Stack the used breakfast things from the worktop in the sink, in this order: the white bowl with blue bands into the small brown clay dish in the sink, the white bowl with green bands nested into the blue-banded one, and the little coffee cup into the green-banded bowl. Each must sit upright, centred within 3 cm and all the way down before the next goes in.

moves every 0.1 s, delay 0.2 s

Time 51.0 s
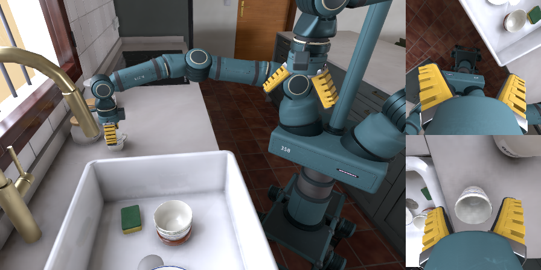C534 R416629442500600500477500597079e495571471 L549556369500600500421500561087e632502385

R500500500500500500460
R500500500500500500460
R500499500500500500490
R500496500500500500490
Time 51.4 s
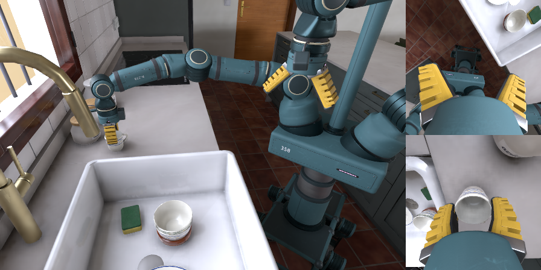C534 R416629442500600500477500597057e495571471 L549556369500600500421500561087e632502385

R500490500500500500490
R500482500
R500478500
R501481499
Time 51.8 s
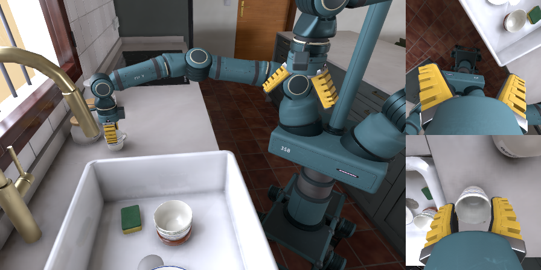C534 R416627442500600500477500597057e495570471 L549556369500600500421500561087e632502385

R501487499
R500493500
hold
hold
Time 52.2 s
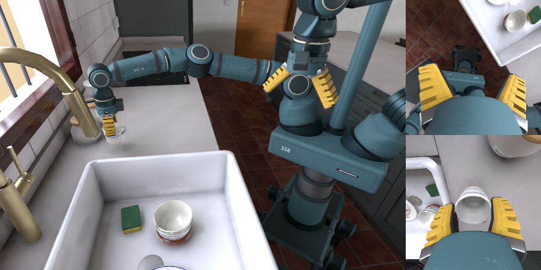C534 R416619442500600500477500597057e496567471 L549556369500600500421500561087e632502385

R502499497
R506498493500501500500
R511496486e504485503
R515494480500501500500
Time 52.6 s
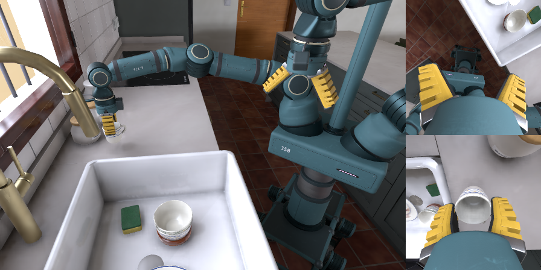C534 R416619442500600500477500597057e496566471 L549556369500600500421500561087e632502385

R521493473500502500500
R527494467500502500500
R531496463500502500500
R532499461500502499500
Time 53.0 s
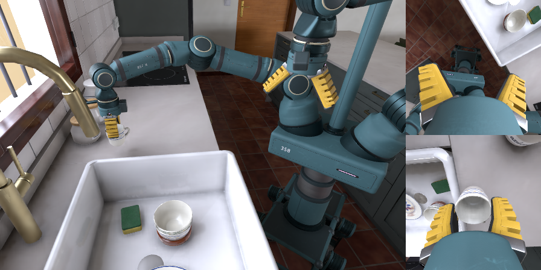C534 R423617433500600500479500598057e498559472 L549556369500600500421500561087e632502385

R533504461500503499500
R534509462
R535515464500502500500
R533519467500503500500
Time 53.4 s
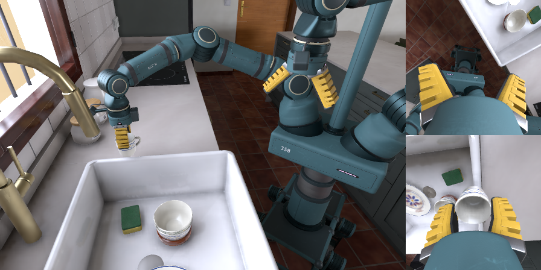C534 R437617417500600500483500598057e500552470 L549556369500600500421500561087e632502385

R533523467499503500500
R533526469499502500500
R531528472500502500500
R531529472500503499500
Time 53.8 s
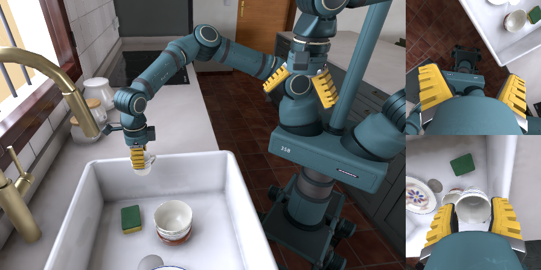C534 R452625401500600500486500599057e500551466 L549556369500600500421500561087e632502385

R530529473
R527527476500502500500
R523522480
R519518484500502500500
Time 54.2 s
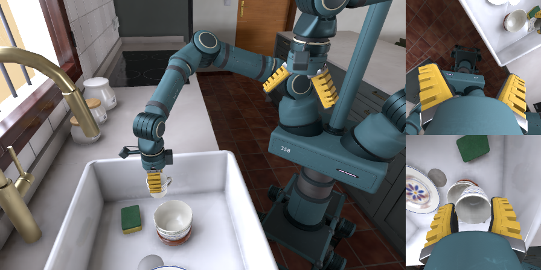C534 R465638389500600500490500599057e500555458 L549556369500600500421500561087e632502385

R512512489
R508507493
R503503497
hold
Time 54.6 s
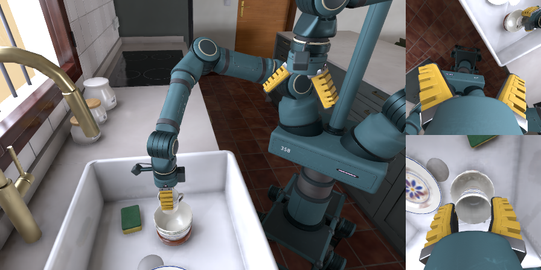C534 R473646382500600500492500600057e499558452 L549556369500600500421500561087e632502385

hold
hold
R500503500
R500508500
R500516500
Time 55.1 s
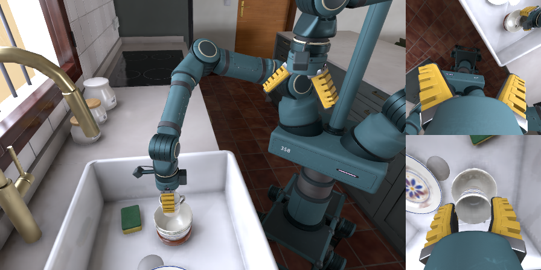C534 R474647381500600500492500600057e499559452 L549556369500600500421500561087e632502385

R500522500e498511494
R500526500e498513493
R500527500
R501524500
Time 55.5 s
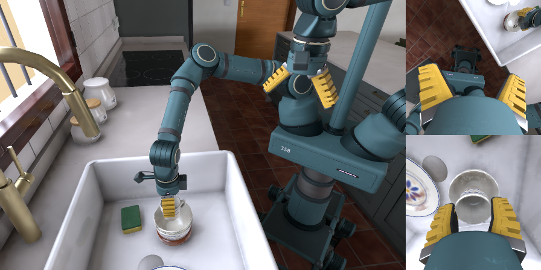C534 R474654381500600500492500600057e499562450 L549556369500600500421500561087e632502385

R501518500
R500512500
R500509500500500500510
R500505500500500500505
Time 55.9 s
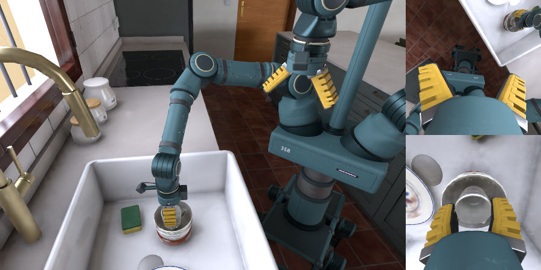C534 R474664381500600500492500600057e498568448 L549556369500600500421500561087e632502385

hold
hold
hold
R500500500
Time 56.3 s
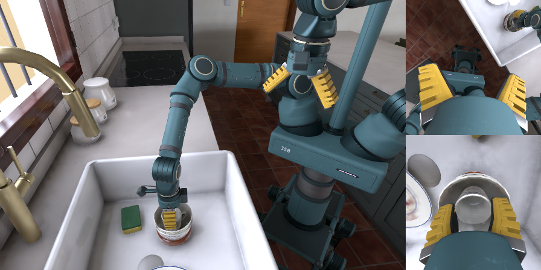C534 R474666381500600500492500600057e497570447 L549556369500600500421500561087e632502385

hold
hold
R500496500
R500492500
R499483500
